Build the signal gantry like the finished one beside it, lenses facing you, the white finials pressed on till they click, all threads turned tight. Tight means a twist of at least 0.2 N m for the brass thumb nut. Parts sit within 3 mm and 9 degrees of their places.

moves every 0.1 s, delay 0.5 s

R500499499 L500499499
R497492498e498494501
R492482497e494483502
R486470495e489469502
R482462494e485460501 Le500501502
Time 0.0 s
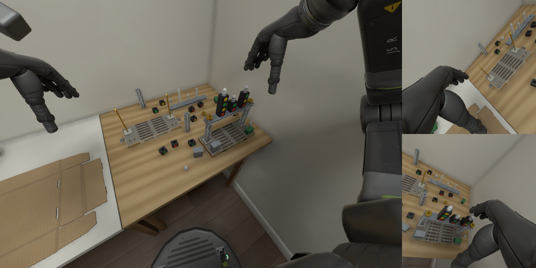C549 R538539334500600500476500597096t515488623i521606624m504606625r487607622l472604602e603542305 L425550311500600500524500403096t515512623i521394624m504394625r487393622l472396602e373534243 E486541

R478454494e481454498
R477450493e477452496
R476448493e474452493
R477447493e473453489
R478448493e472455486
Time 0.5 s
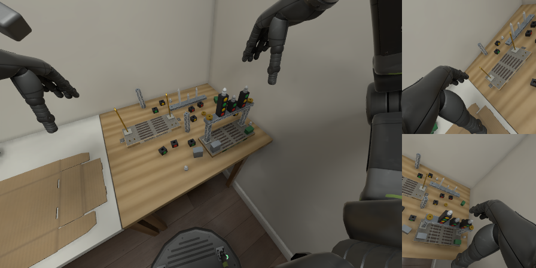C549 R534531333500600499476501597096t515488623i521606624m504606625r487607622l472604602e601535306 L425550311500600500524500403096t515512623i521394624m504394625r487393622l472396602e372534243 E486541

R478445493e470455482
R481449494e470460481
R484454494e471466480
R489468496e479477485
R496485498
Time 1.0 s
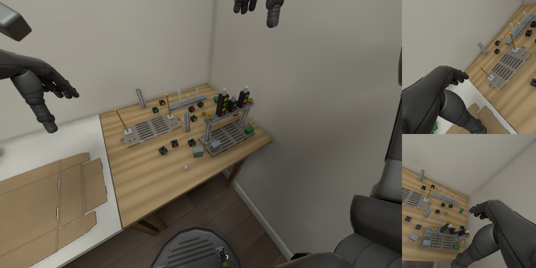C549 R522505330501600499476501597096t515488623i521606624m504606625r487607622l472604602e589511303 L425550311500600500524500403096t515512623i521394624m504394625r487393622l472396602e373534243 E486541

hold
hold
hold
hold
hold
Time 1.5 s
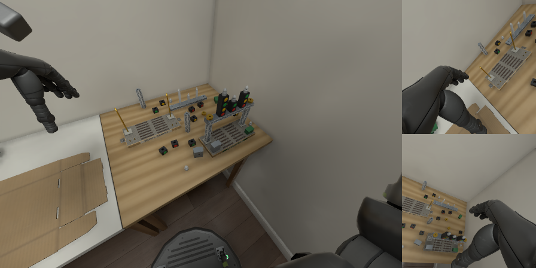C549 R514484328501600499476501597096t515488623i521606624m504606625r487607622l472604602e574492294 L425550311500600500524500403096t515512623i521394624m504394625r487393622l472396602e373534244 E486541

R501498498
hold
hold
hold
hold
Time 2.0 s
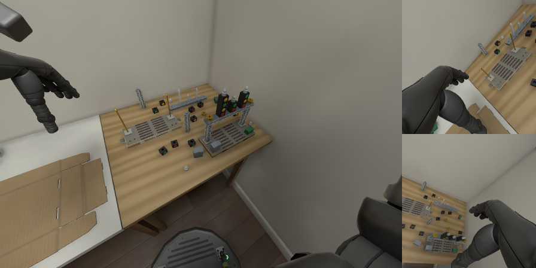C549 R514484328500600500476501597096t515488623i521606624m504606625r487607622l472604602e574491294 L425550311500600500524500403096t515512623i521394624m504394625r487393622l472396602e373534243 E486541

Re504495492
Re508490485
Re509488482
Re507488482
Re506489482
R501499499e505489481
Re504490483
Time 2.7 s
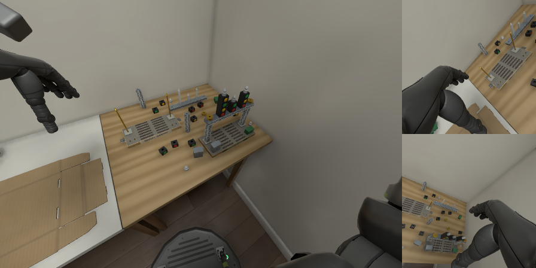C549 R514484327501600499476501597096t515488623i521606624m504606625r487607622l472604602e574490292 L425550311500600500524500403096t515512623i521394624m504394625r487393622l472396602e373534243 E486541

hold
hold
hold
hold
hold
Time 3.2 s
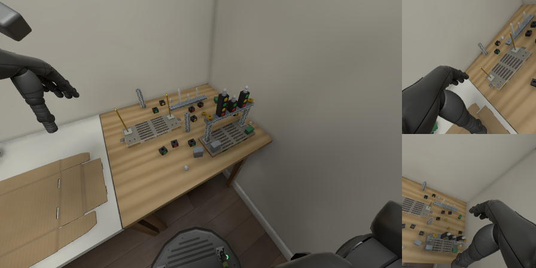C549 R514484327500600499476501597096t515488623i521606624m504606625r487607622l472604602e578484283 L425550311500600500524500403096t515512623i521394624m504394625r487393622l472396602e373534243 E486541

hold
hold
R500499499500499501500
R497500499500499502500e501500498
R494501499500498504500e502500498
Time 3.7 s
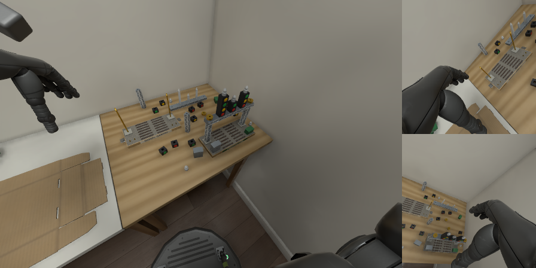C549 R514484327500600500476500597096t515488623i521606624m504606625r487607622l472604602e578483281 L425550311500600500524500403096t515512623i521394624m504394625r487393622l472396602e373534243 E486541

R491501498500497505500e503500498
R488502498500496506500e504501500
R485502497500496508500e504501499
R483503497499495510500e505502499
R481502496499494511500e506502499
R479502494498494513500e507502499
R477501492497494515500e508502499
